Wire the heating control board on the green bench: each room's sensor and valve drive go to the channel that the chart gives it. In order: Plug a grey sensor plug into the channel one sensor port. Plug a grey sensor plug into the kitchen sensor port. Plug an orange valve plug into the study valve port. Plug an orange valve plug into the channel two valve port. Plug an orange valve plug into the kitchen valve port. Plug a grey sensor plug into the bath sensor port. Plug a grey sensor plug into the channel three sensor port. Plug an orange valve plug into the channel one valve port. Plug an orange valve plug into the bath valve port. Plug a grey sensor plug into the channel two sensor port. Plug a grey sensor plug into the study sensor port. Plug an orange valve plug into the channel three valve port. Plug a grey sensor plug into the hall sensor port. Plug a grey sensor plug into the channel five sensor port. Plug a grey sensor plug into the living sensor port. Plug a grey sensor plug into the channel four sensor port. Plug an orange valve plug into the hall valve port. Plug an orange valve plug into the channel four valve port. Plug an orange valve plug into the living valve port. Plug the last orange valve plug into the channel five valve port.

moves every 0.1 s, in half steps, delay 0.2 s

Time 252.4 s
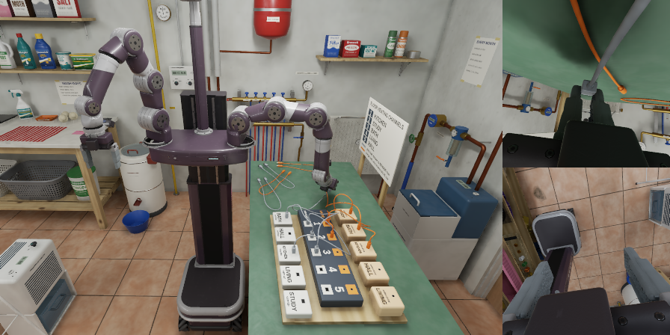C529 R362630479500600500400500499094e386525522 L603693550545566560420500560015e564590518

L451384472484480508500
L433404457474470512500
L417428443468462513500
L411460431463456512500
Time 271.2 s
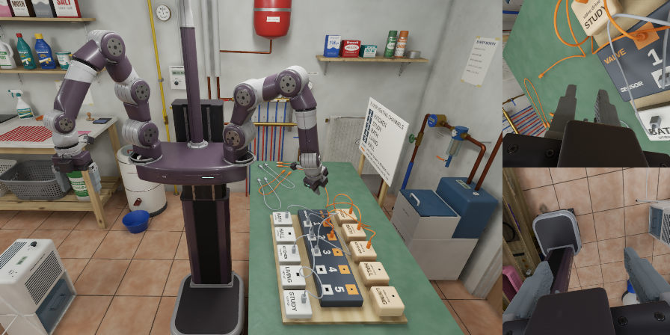C529 R362631441500600500400500499094e386525483 L573662496533583546435555448027e532549476

L544496623525516525500
L543496624523516526500
L543496624521516527500
L544496626521516527500
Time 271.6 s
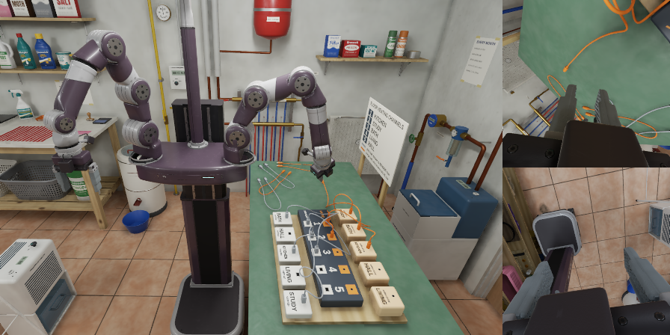C529 R362630441500600500400500499094e386525483 L582662521524580555419548466027e542551490

L546496625520516528500
L543502622519514530500
L541518618519514530500
L536544605518514529500
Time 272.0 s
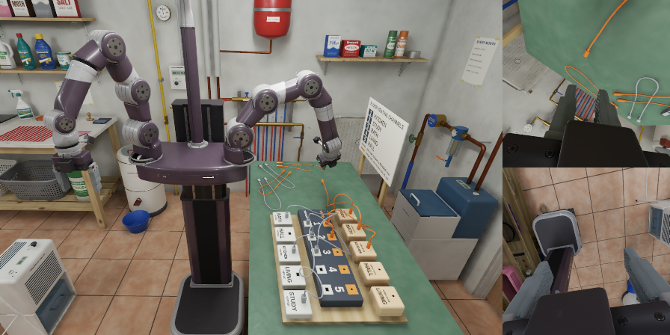C529 R362630441500600500400500499094e386525483 L592662547514576563408533481027e550557504

L524578579516514530500
L513600551516514530500
L504608528514514529500
L500602514512510523500
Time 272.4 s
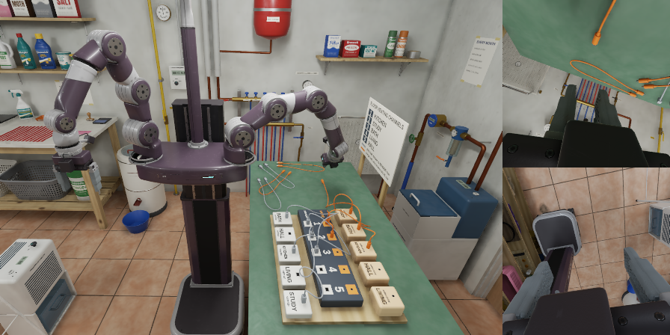C529 R362630441500600500400500499094e386525483 L599675567504570571401512493027e559573515

L500584507507506512500
L498562504
L499532503
hold
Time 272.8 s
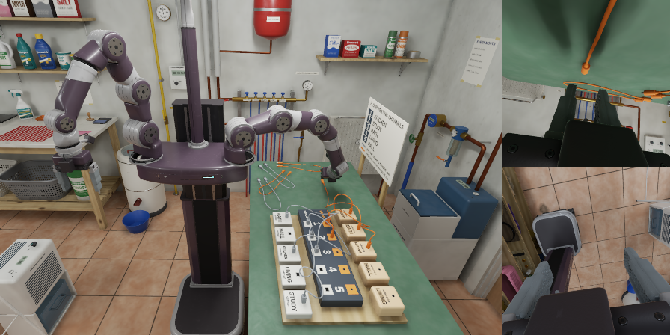C529 R362630441500600500400500499094e386525483 L600695570498566575400498498027e564597517

hold
hold
hold
hold
L496498498
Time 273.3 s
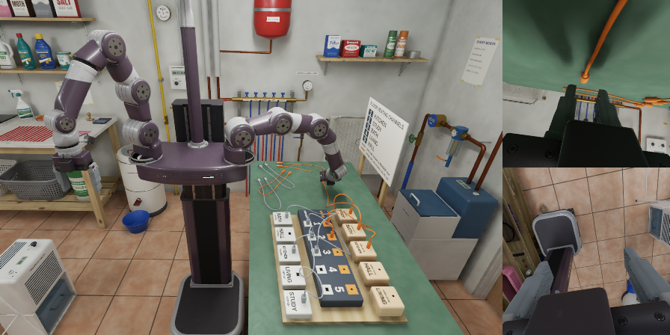C529 R362630441500600500400500499094e386525483 L600697570498566575400499499027e564601517

hold
hold
L499504517507500500500
L501510535513498499500
L503514538513498499500
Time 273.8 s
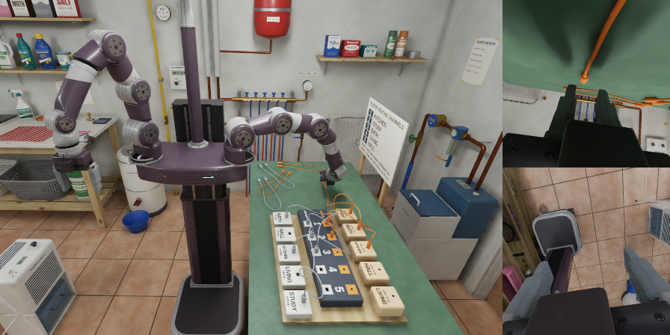C529 R362630441500600500400500499094e386525483 L599697570499566575400499499027e564601517

L501516532512498500500
L499518522509500499500
L499516513
L499514506
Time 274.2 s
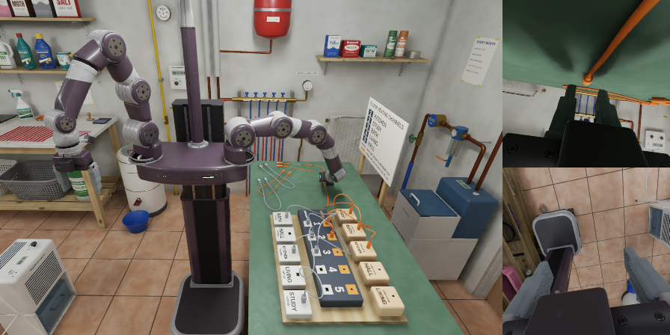C529 R362630441500600500400500499094e386525483 L600701577497559581400499497027e564610519

L499510503500500500493
L497506499
hold
hold
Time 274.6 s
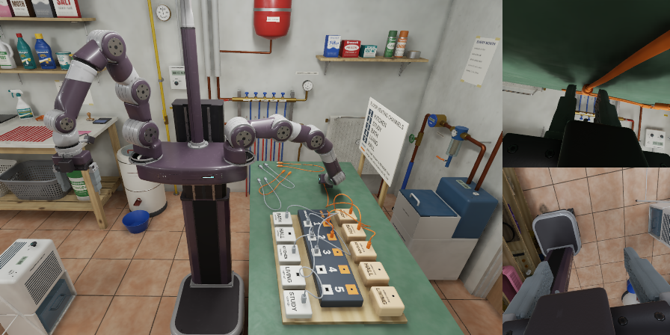C529 R362630441500600500400500499094e386525483 L600704579498558582400499498027e563615520

L499498498500500500480
hold
L497498499
hold
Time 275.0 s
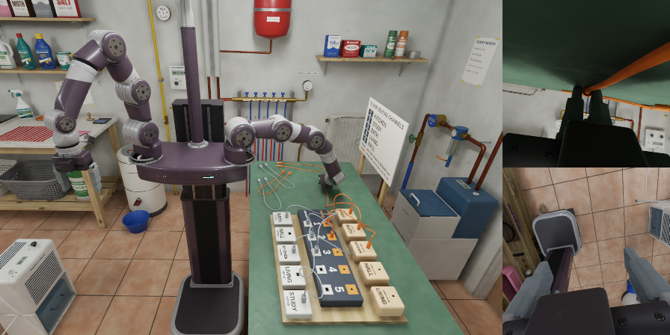C529 R362630441500600500400500499094e386525483 L600704579497558582400499497011e563615520

L497492499
L501462497
L501428494501502497500
L502408492498504489500
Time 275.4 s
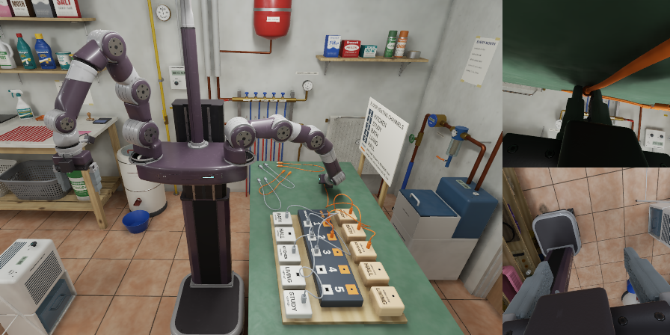C529 R362630441500600500400500499094e386525483 L600703579497558582400499498011e563615520

L505400492496506479500
L507390493491508468500
L511382488489510460500
L515380474482510457500
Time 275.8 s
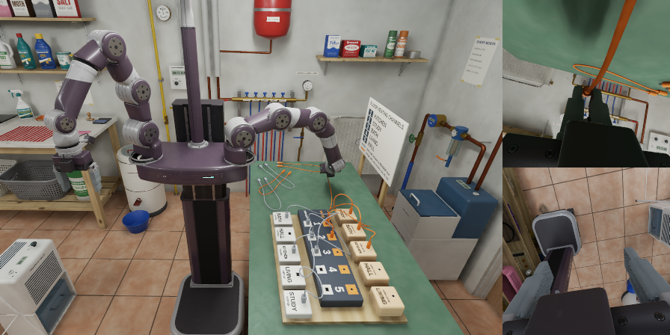C529 R362630441500600500400500499094e386525483 L602687578505558581400508501011e563595520

Re500502500 L518386458478512457500e450378489
L531408429474512459500
L541438401472512463500
L548468380467512466500
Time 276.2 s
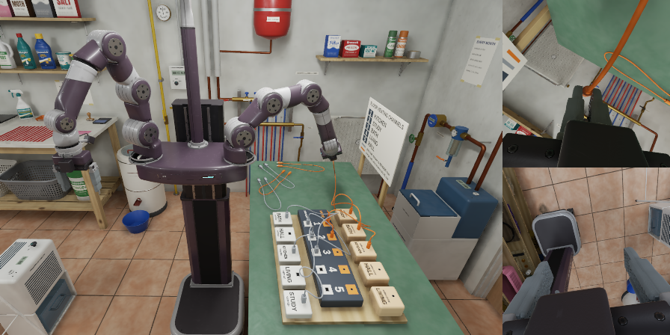C529 R362630441500600500400500499094e386525483 L606661571534562571409541507011e553568519

L549488372464512469500
L548498370461510472500
L543500369461510475500
L535498367458510479500
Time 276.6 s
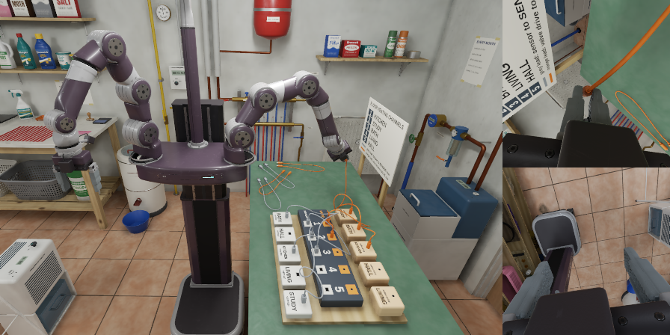C529 R362630441500600500400500499094e386525483 L615655546554566552422563501011e548558510

L526498365456510483500e487496464
L515498363455510488500e487494464
L507498361455510493500
L503498361456510497500
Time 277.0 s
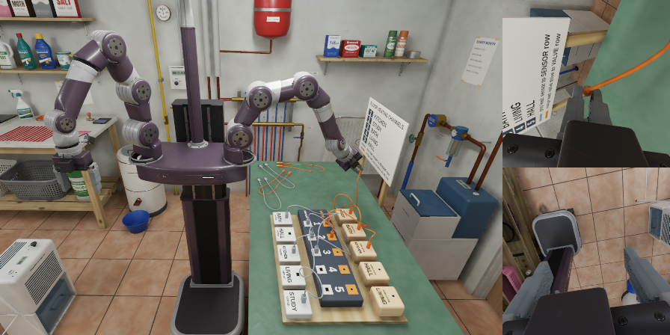C529 R362630441500600500400500499094e386525483 L622655518566570528431571485011e546558501

L497498365457508499500
Re500498500 L491498380462506503500e462520474
Re500498500 L487498397468506506500e442544482
L483496405469506508500
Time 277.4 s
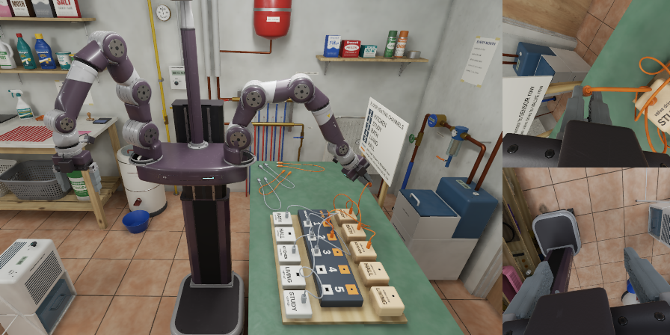C529 R362630441500600500400500499094e386526484 L622656490568573503431565468011e542558493

L460496395467506511500
Re499498498 L437496388465506515500e429538488
L415496391464506518500e443506489
L402498401463506521500e451488493
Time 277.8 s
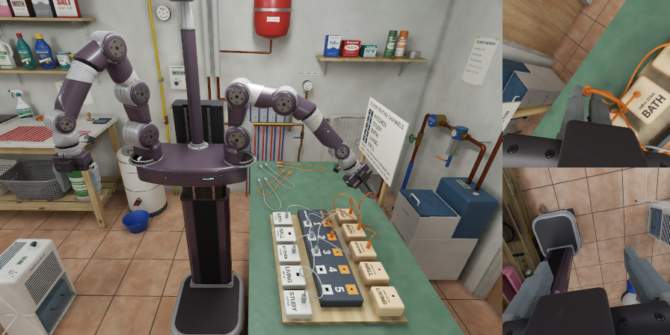C529 R362630441500600500400500499094e386526484 L616656470563576484426552457011e528568490

Re498498497 L395504412468504525500e462478493
Re500502500 L395516420470504528500e475480490
L404544430474504530500e496500486
L421572441477504531500e520522483
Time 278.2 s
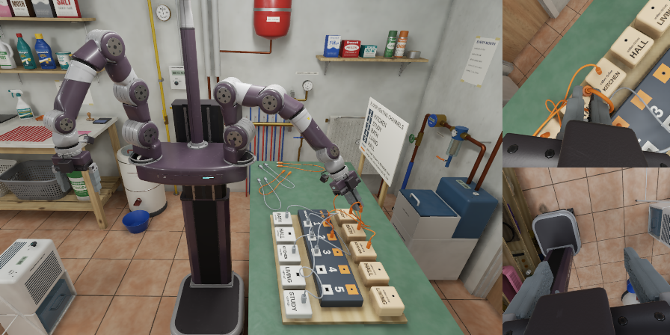C529 R361631441500600500400500499094e386525483 L599656452552579467420532449011e518566488

L444594460482504528500e543540478
Re501500502 L468598475485502521500e552554481
Re499500498 L483588487491500513500e541556486
L490570495e528548487
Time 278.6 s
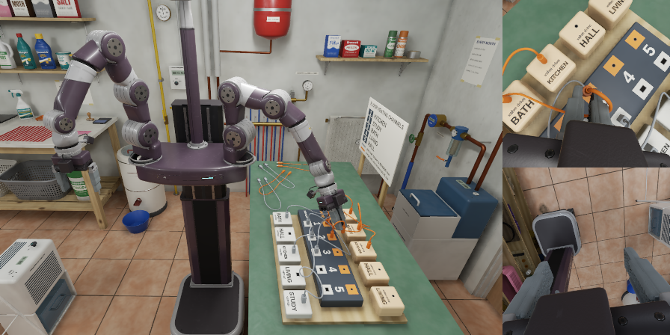C529 R361631441500600500400500499094e386525483 L581673440532582453415504448011e521570484

Re502502503 L493538500e510530494
L496512500
L497498502
hold
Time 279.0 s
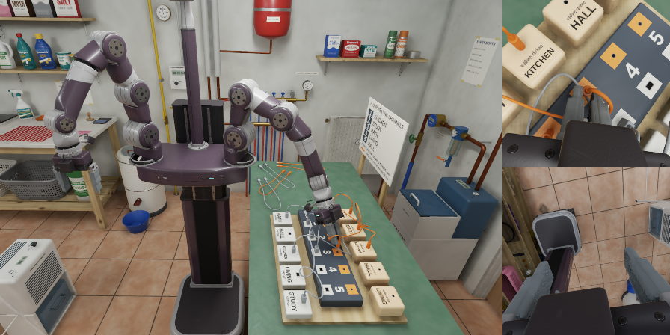C529 R362630441500600500400500499094e386525483 L579685438530582451415500448011e527579481

hold
L502494506500510500500
Re500498500 L504490514500520500500e532486506
L507494519500526500500
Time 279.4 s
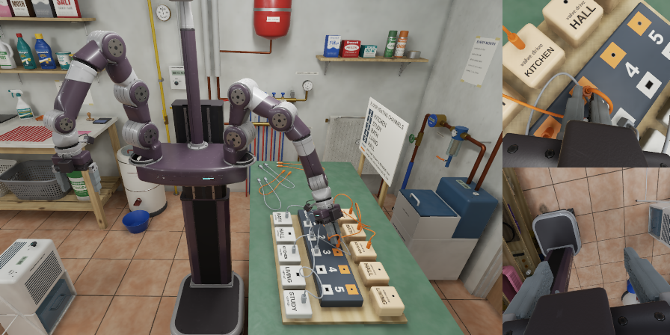C529 R361631441500600500400500499094e386525483 L579685439529582451414500449011e527580481

L509502522497528499500
L505512518497526499500
L499518510500522500500
L497520502502512499500
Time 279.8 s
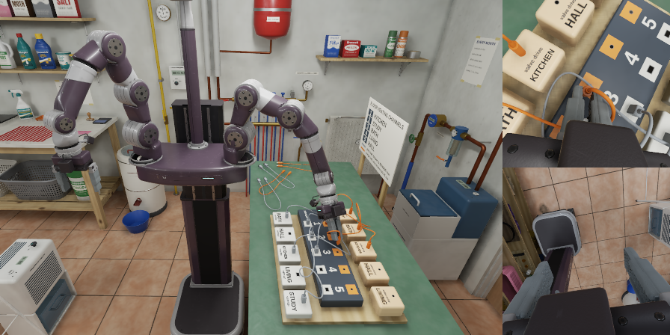C529 R362631441500600500400500499094e386525483 L581685442520581445406500466011e534578484

L497516499
L498508501
L500500500
L497498492
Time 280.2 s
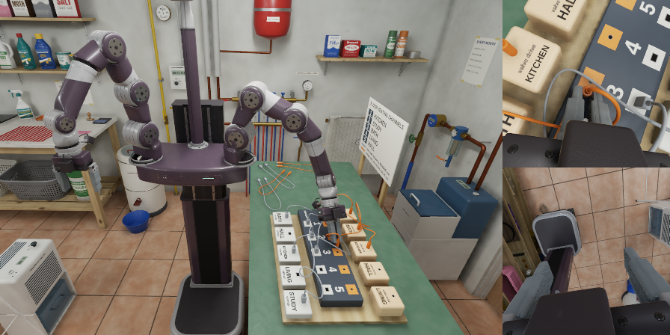C529 R362630441500600500400500499094e386525483 L580689443515581444404500473011e538582485

L495498482
L495498477
L495498477
hold
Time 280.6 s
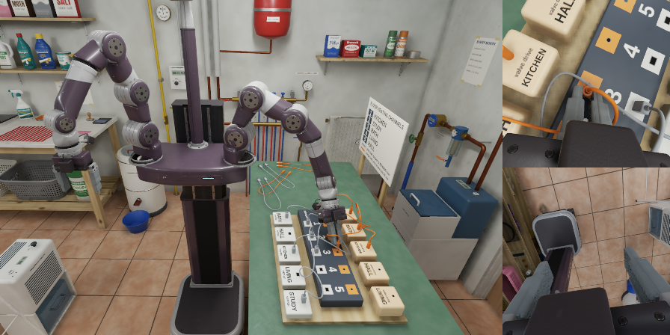C529 R362630441500600500400500499094e386525483 L580689440516582444404500473011e538582483

L500498500498502501500
hold
hold
hold
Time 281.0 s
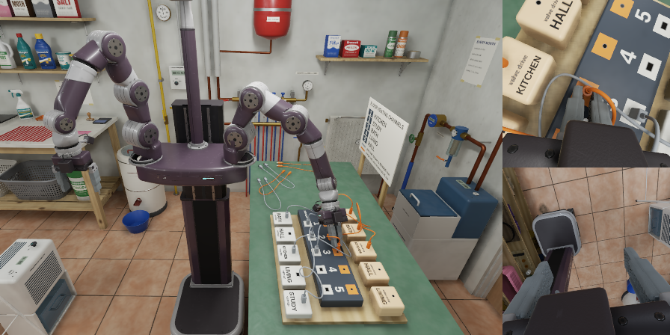C529 R362631441500600500400500499094e386525483 L580689438515581444403499474011e538582482

hold
hold
hold
L497498502
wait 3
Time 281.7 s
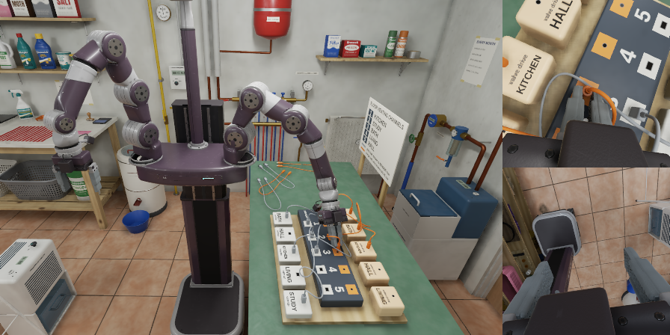C529 R362630441500600500400500499094e386525483 L580689439515581444403499474011e538582482

hold
L500500500501498497500
L500502500
L498506501
L498510501
L498510501
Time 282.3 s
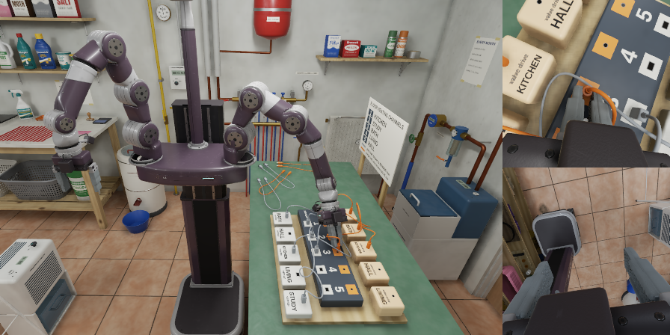C529 R362630441500600500400500499094e386525483 L580689438516581444404500473011e537583482

L498512501
L498512501
L498514501
L498516501
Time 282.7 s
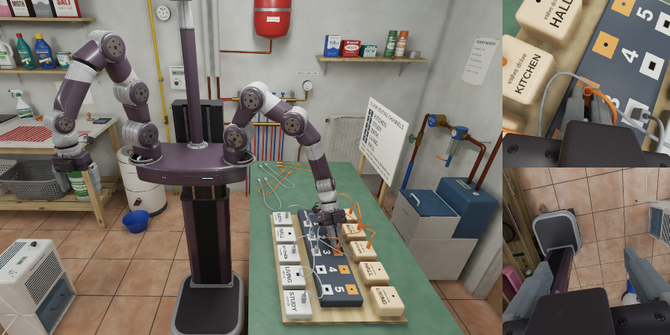C529 R361631441500600500400500499094e386525483 L580690438516581443404501473011e538584482

L498518501
L498520501
hold
hold
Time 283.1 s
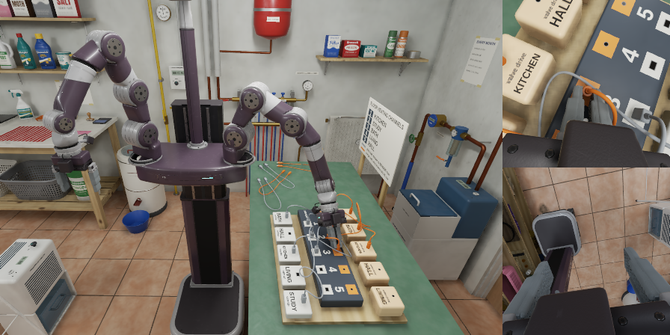C529 R361631441500600500400500499094e386525483 L580691438517580442404501473011e538585482

L500500500503500501500
hold
hold
hold
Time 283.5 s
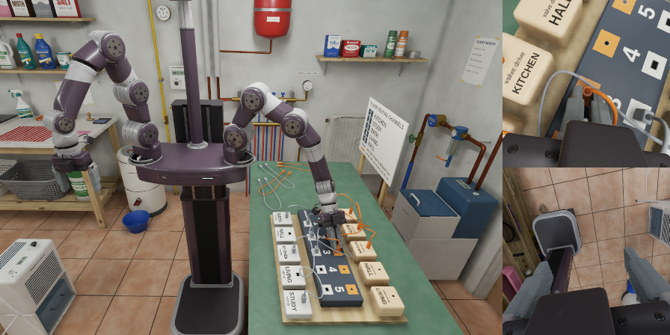C529 R361631441500600500400500499094e386525483 L580692438517580443404501473011e538585482

R498500501
hold
L499502503501500502516
hold
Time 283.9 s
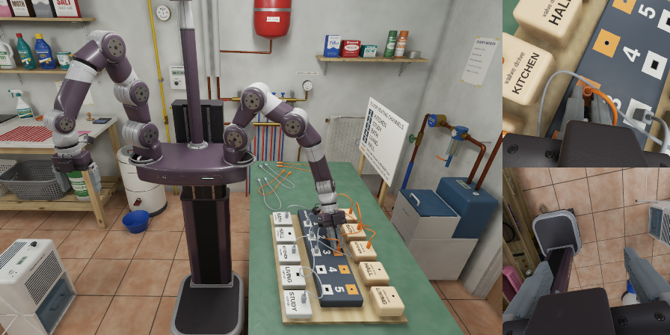C529 R361631441500600500400500499094e386525483 L580692438516581443404501473011e538585482

L498500501
hold
L494482509
L491458523
